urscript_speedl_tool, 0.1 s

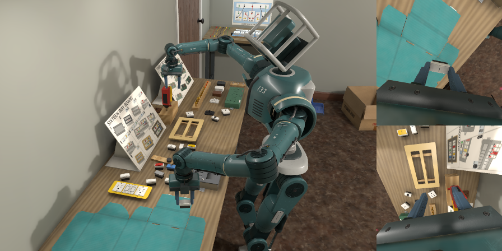R -98 775 1662, 1 100 -1, -99 1 11, 60. L -27 907 905, 0 100 0, 100 0 5, 44. Base. Camera 1047, -1 53 85, 100 2 0

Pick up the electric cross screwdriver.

speedl(in_tool([-0.154, 0.124, 0.002, 0.02, 0.06, 0.28]), a=5) # right
rq_move(116) # right
speedl(in_tool([0.000, 0.000, 0.000, 0.00, 0.00, 0.00]), a=5) # left
rq_move(185) # left
set_base([0.000, 0.000, 0.00])
